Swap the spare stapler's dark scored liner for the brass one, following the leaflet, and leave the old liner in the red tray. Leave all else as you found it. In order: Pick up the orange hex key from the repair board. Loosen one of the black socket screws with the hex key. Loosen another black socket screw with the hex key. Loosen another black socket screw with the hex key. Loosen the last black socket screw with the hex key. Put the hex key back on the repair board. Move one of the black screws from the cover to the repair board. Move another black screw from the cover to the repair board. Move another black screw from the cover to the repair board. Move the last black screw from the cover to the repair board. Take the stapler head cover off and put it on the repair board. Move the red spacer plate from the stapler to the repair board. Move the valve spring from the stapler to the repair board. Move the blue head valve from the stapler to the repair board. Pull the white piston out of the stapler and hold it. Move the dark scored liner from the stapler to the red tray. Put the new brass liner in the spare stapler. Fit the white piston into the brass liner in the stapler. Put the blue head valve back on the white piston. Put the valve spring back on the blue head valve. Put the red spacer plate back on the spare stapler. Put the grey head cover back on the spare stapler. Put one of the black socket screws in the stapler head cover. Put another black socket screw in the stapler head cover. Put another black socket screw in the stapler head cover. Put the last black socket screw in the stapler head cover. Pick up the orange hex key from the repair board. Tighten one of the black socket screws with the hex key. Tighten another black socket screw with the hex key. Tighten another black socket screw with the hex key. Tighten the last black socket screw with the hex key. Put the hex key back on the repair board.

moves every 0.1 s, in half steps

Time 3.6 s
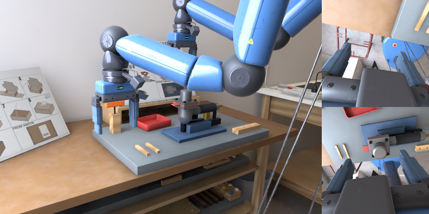C516 R520537506500600500582500558094e591503480 L472567432500600499582500557094e546524402

L483492602
L482492600
L482492600
L483492602502502500500
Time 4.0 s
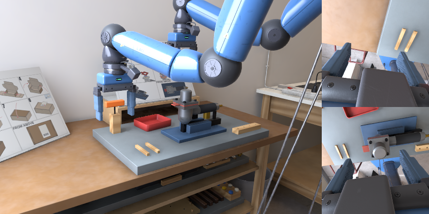C516 R520537506500600500582500558094e591503480 L468566455500600499582500557094e536521412

L483492602
L482494600
L482494600
L482492600
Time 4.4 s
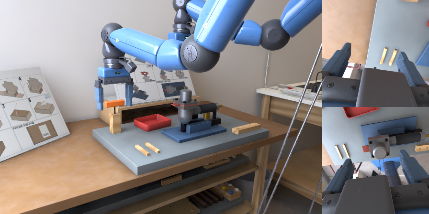C516 R520537506500600500582500558094e591503480 L464564478500600499583500556094e526514425

L482492600502502500500
L482494600
L482496598
L487500584
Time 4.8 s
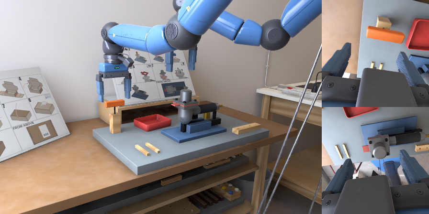C516 R520537506500600500582500558094e592503480 L460564500501600499583500555094e516502441

L489502564
L493500533
hold
hold
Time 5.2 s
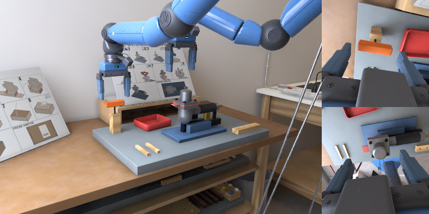C516 R520537506500600500582500558094e592503480 L459564506501600500583500555094e512494448

hold
hold
hold
L500518502
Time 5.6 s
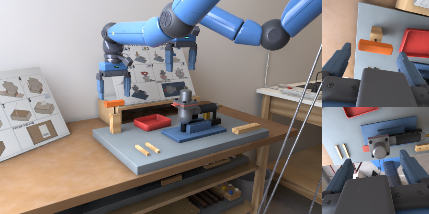C516 R520537506500600500582500558094e591503480 L459564506500600500583500555094e513494448

L500536500500502502500
L500536500
L502530500
L500516500
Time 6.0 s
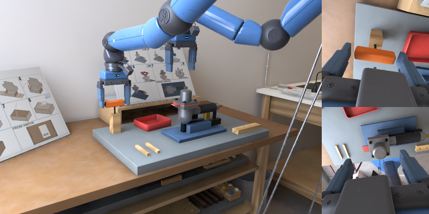C516 R520537506500600500582500558094e592503480 L459572506500600500584500555094e512493449

hold
L500498500
L502498500500500500460
L500498500500500500460
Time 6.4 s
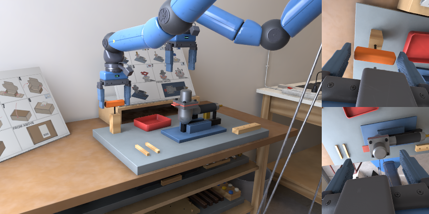C516 R520537506500600500582500558094e591503480 L459572506500600500584500555094e511492449

L500498500500500500460
hold
L500500500500500500460
L500500500500500500460
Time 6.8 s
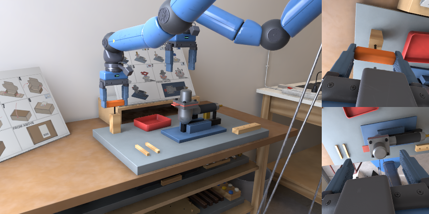C516 R520537506500600500582500558094e591503480 L459572506500600500584500555075e511492449

L500500500500500500490
L500500500500500500490
L502500500500500500490
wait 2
L500500498
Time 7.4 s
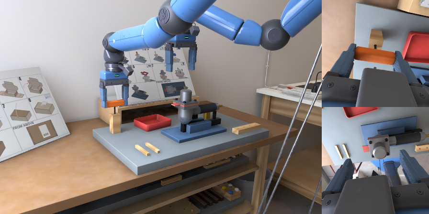C516 R520537506500600500582500558094e591503480 L459572506500600500584500555075e511492449

hold
hold
hold
R520504514502500504500 L502480500
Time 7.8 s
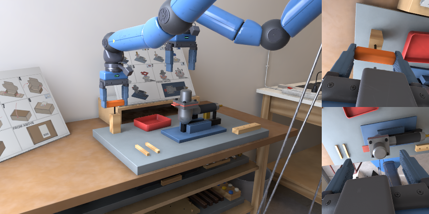C516 R520537506500600500582500558094e592503480 L459572506500600500584500555075e511492449

R541508530505500508500 L500456500
R561518542507502507500 L502430500
R574526551506502503500 L502414500
R580530554506502501500 L502422500
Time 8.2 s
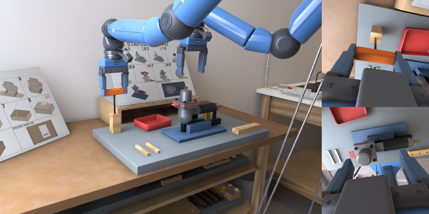C516 R532541515495600504582501557094e603511481 L459558506500600500584500555075e513496447

R578530556506502501500 L502440500
R576532554506500501500 L500468500
R576532554506500503500
R576532554508502503500
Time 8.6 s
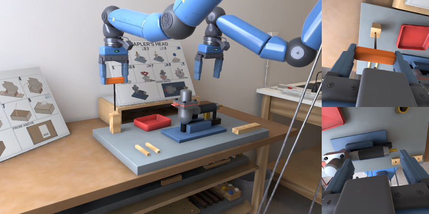C516 R550548528493599509582501557094e616517481 L459550506500600500584500555075e513495447

R576532554508502503500
R576532554509502505500
R574532553509502505500
R563526544
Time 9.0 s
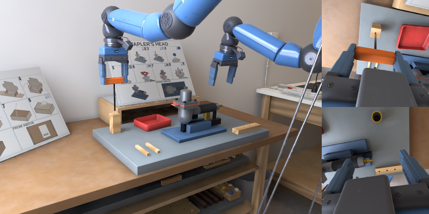C516 R567556540490598515583501555094e628521478 L459550506500600500584500555075e513495447

R548520531504500502500
R524512518
R507502505
hold
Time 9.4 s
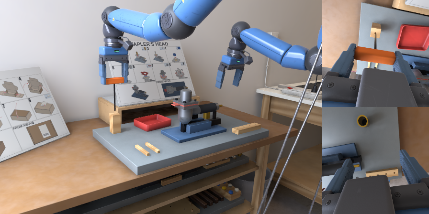C516 R573558545489598516583500555094e631522477 L459550506500600500584500555075e513495447

hold
hold
hold
B496500500
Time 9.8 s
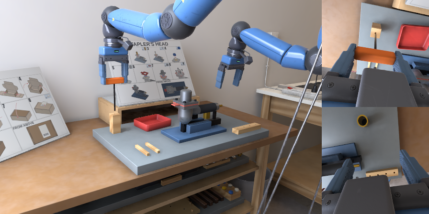C516 R573558544489598517583500555094e631522477 L459550506500600500584500555075e513495447

B485501500
B471501500
B458501500
B449501500
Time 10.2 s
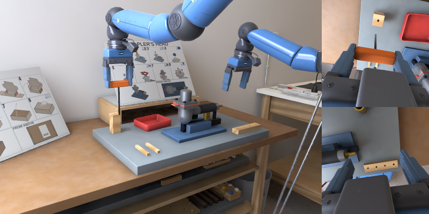C516 R580559533489598516583500555094e638522468 L466551495500600499584500555075e520495438

B444502500
B445502500
B451501500
B461501500
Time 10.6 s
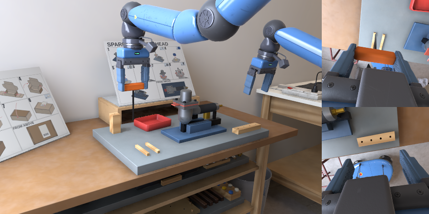C516 R595557512489598517583500555094e651522447 L481549473499600501584500555075e533495417

B474501500
B489500500
hold
hold
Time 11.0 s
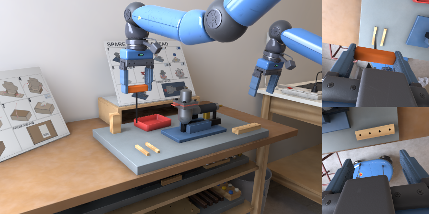C516 R597558509489598517583500555094e655522442 L483550471500600500584500555075e537495412

hold
hold
hold
L521478508
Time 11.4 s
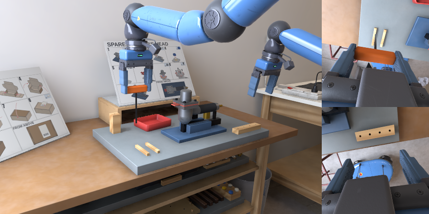C516 R597558509489598517583500555094e655522442 L483550471500600500584500555075e537495412

L537464526
L551456545
L562452556
L568450557
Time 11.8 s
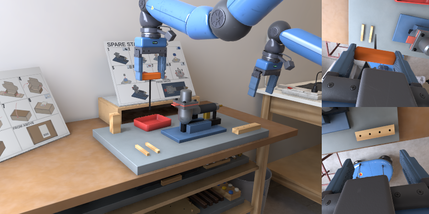C516 R596558509489598517583500555094e655522442 L495540481500600500584501555075e541495416

L570448555
L572448555
L572452555
L570456557
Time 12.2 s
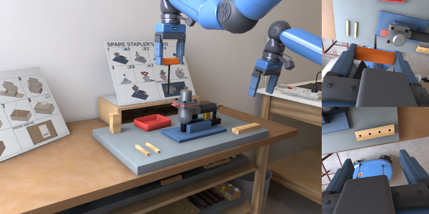C516 R597558509489598517583500555094e655522442 L511529494499600500584501555075e547490425

L568462555
L555476544
L540490532
L520498516
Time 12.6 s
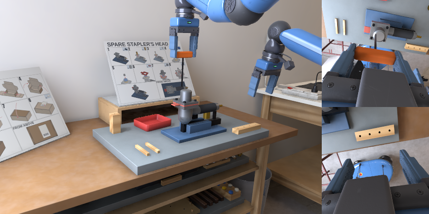C516 R597558509489598517583500555094e655522442 L522524503500600500584501555075e552486431

L504496504502498500500
hold
hold
L491500489500512500500
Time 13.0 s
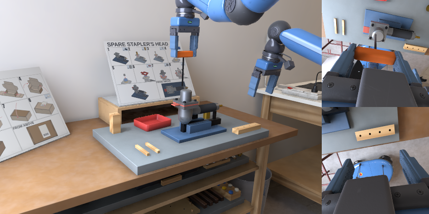C516 R597558509489598517583500555094e655522442 L522524503500600500584500554075e553485431

L482500482500524500500
L482506478500530500500
L487514475498532500500
L499518476498532500500
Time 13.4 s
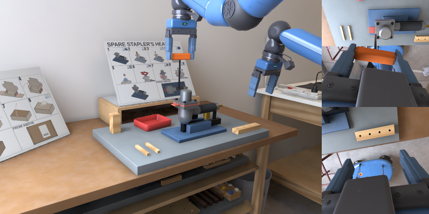C516 R597558509489598517583500555094e655522442 L519526498500600500594500533075e551489428

L510520479500532500500
L516522482500534500500
L521522486500534500500
L521524490500530500500
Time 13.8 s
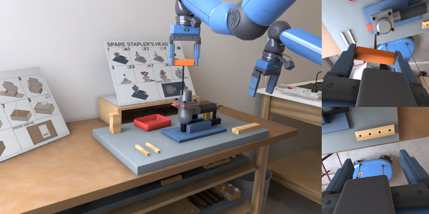C516 R597558509489598517583500555094e655522442 L522532494500600500600500508075e554494424

L517524494498532500500
L508514497498556500500
L502504498500584500500
L500500500500594500500
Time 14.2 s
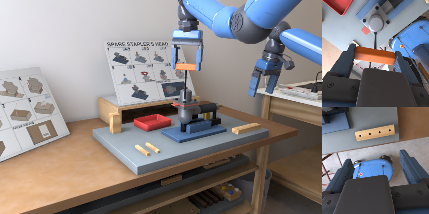C516 R597558509489598517583500555094e655522442 L524534494500600499591500459075e555496423

L500498500500596500500
L500498500500598500500
L500500500500596500500
L500500500500596500500
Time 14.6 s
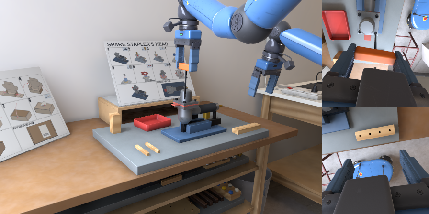C516 R597558509489598517583500555094e655522442 L524534494500600499538500408075e555496423

L500498500500590500500
L500498500500554500500
L500498500500518500500
hold
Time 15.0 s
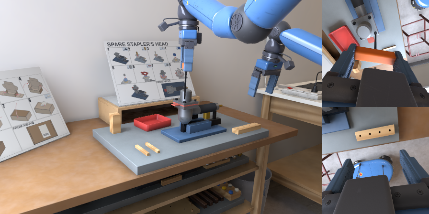C516 R597558509489598517583500555094e655522442 L524534494500600500505500400075e555496423

hold
L502504500502500500500
L502510500
L500512500
L500508500
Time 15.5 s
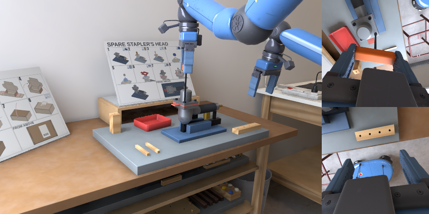C516 R597558509489598517583500555094e655522442 L524536494500600500505500400075e556497423

L500506500
L500506500
L500504500
hold
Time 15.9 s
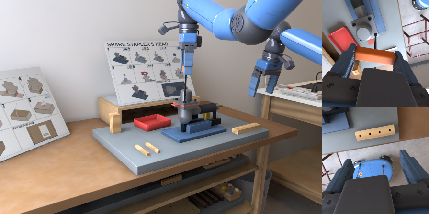C516 R597558509489598517583500555094e655522442 L524537494500600500505500400075e556497423

hold
L500502498500456500500
L500502498500410500500
L500502500500396500500
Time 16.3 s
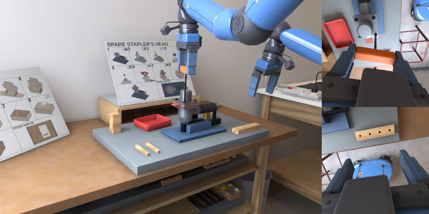C516 R597558509489598517583500555094e655522442 L524537494500600500538501407075e556497422

L500502500500394500500
L500502498500394500500
L500502498500394498500
L500502498500396498500
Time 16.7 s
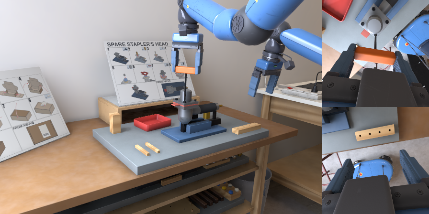C516 R597558509489598517583500555094e655522442 L524537494500600500594500465075e556497422

L500502498500396500500
L500502498498394500500
L500502498498394500500
L500502498500396500500
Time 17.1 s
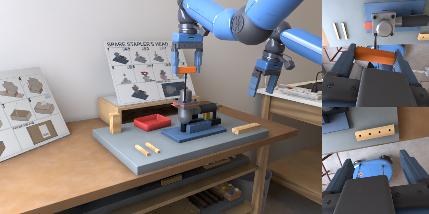C516 R597558509489598517583500555094e655522442 L524537494500600500590500544075e556497422

L500502498500396498500
L500502498500396498500
L502502498500396500500
L502502500498396500500
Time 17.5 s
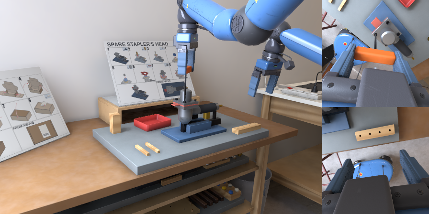C516 R597558509489598517583500555094e655522442 L524537494500600501530499595075e556497422

L502502500498396498500
L502502498500394498500
L502502498500394500500
L502502500500396498500
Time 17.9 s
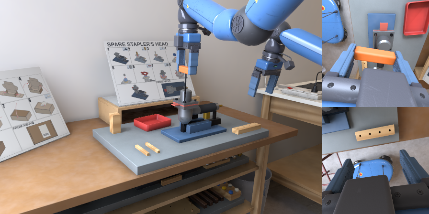C516 R597558509489598517583500555094e655522442 L524537494500600500451499587075e556497422

L500502500500396498500
L500502500500396498500
L500502500500394500500
L502502500500394500500
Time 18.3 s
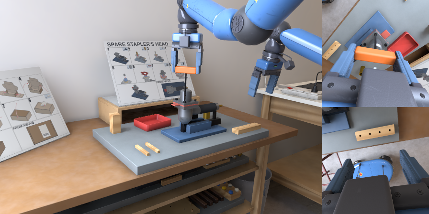C516 R597558509489598517583500555094e655522442 L524537494500600500403500524075e556497422

L500500500500404500500
L500494500500442498500
L500488500500488498500
L502488500500542500500
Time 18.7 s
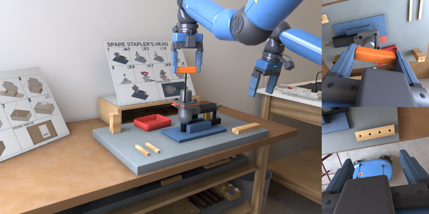C516 R596558509489598516583500555094e655522442 L524537494500600500402500480075e556497422

L502488500500584502500
L502494498500602502500
L502498498500606500500
L500500498500604500500
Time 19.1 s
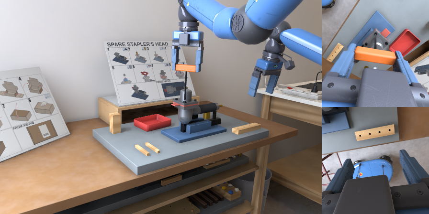C516 R597558509489598517583500555094e655522442 L525535494500600500414500551075e556497423

L498500498500604500500
L500500500498604500500
L500500500498604500500
L500498498500604500500
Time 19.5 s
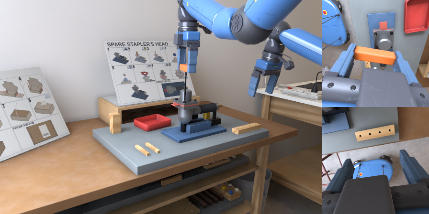C516 R596558509489598517583500555094e655522442 L524536494500600500477500597075e556497423

L500498498500606500500
L502500500500604500500
L500498500500604500500
L500498500500606500500
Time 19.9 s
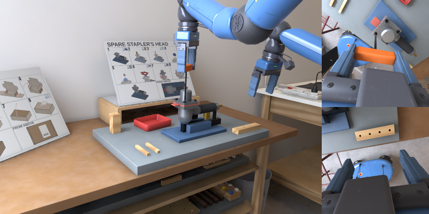C516 R597558509489598517583500555094e655522442 L524535494500600500555500583075e555497423

L500500500500604500500
L500500500500604500500
L500498500500606500500
L500498500500606500500
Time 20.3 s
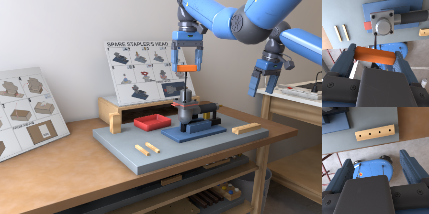C516 R597558509489598517583500555094e655522442 L524535494500600500596500527075e555496423

L500500498500604502500
L500500500500604502500
L500498500500604500500
L500498500500606500500
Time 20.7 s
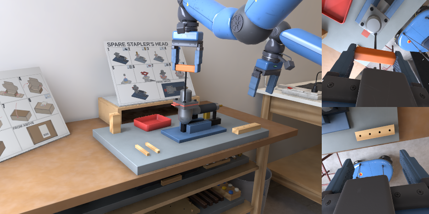C516 R597558509489598517583500555094e655522442 L524535494500600500580500440075e555497423

L500500500500606500500
L502500500500604500500
L502498500500604500500
L500498500500606502500
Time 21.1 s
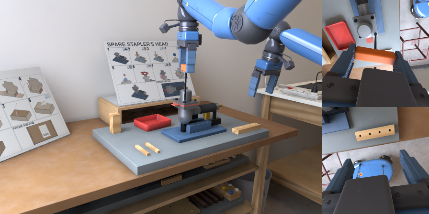C516 R597558509489598517583500555094e655522442 L524535494500600500512500401075e555496423

L500500500500598502500
L502504500500560500500
L500506500
L500508498
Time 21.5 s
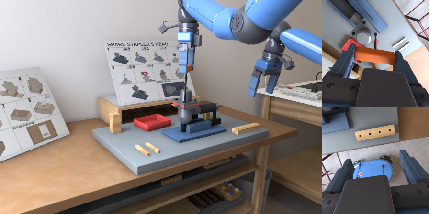C516 R597558509489598517583500555094e655522442 L524536494500600500465500406075e556497423

L500506498500500500500
L500504500
hold
hold
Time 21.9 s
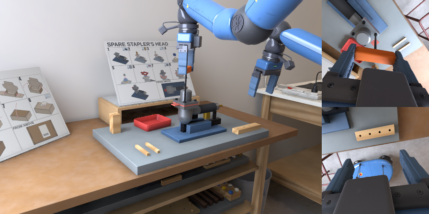C516 R597558509489598517583500555094e655522442 L524537494500600500465500406075e556497423

L500502500500456500500
L500502498500410500500
L500502498500394500500
L500502498500394500500
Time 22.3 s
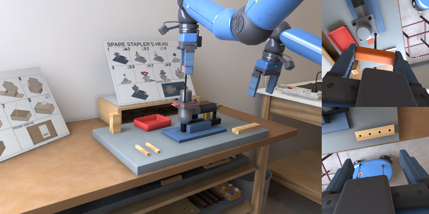C516 R597558509489598517583500555094e655522442 L524537494500600500518500402075e556497422

L500502498500394500500
L500502500500394498500
L500502500500394498500
L500502498500394500500
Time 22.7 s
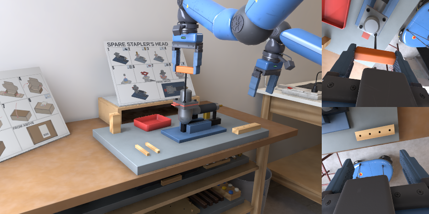C516 R597558509489598517583500555094e655522442 L524537494500600500584500446075e556497422

L500502498500394500500
L500502498498394498500
L500502500498394498500
L500502498500394500500
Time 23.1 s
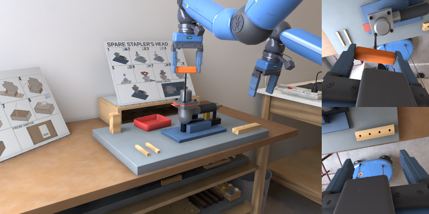C516 R597558509489598517583500555094e655522442 L524537494500600500597500524075e555497423

L502502498500394500500
L502502498500396500500
L500502498498396498500
L500502500500394498500
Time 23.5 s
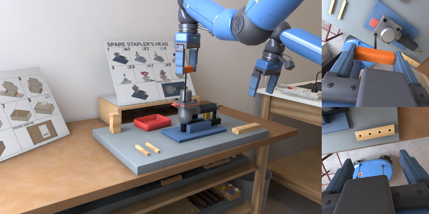C516 R597558509489598517583500555094e655522442 L524537494500600500549500587075e556497422

L502502498500394500500
L502502500500396500500
L500502500500396498500
L500502500500396498500
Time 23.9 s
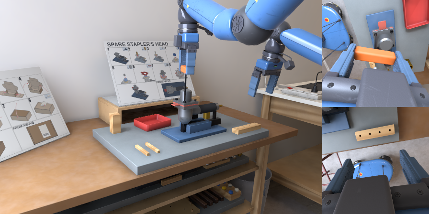C516 R597558509489598517583500555094e655522442 L524537494500600500470500595075e556497422

L502502500500394498500
L502502500500394500500
L502502500500396500500
L500502500500396498500
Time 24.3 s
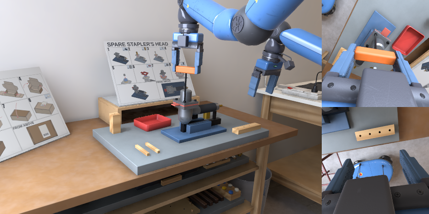C516 R597558509489598517583500555094e655522442 L524537494500600501410499544075e556497422

L500502500500394498500
L500500500500402498500
L502494500500440500500
L502488500500488500500
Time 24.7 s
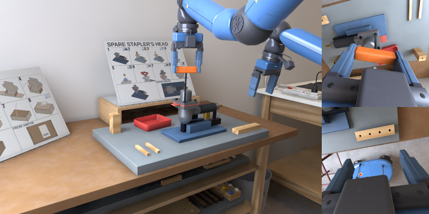C516 R597558509489598517583500555094e655522442 L524537494500600501402500479075e556497422

L502488500498542500500
L502490500500586500500
L502496498500602500500
L500498498500604500500
